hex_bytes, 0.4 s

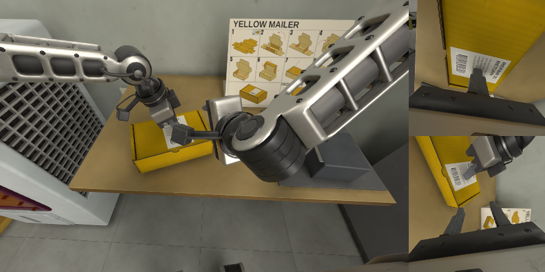R 14 273 270, -27 59 77, -18 -81 56, 57. L -81 360 337, 29 95 10, -33 0 95, 0. Base. Head -6 50. Camera 444, 0 77 64, 100 0 0

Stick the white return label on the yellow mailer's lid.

7F680C7FE7FE7F281573E7D57DA792800800800FFF800800800800800
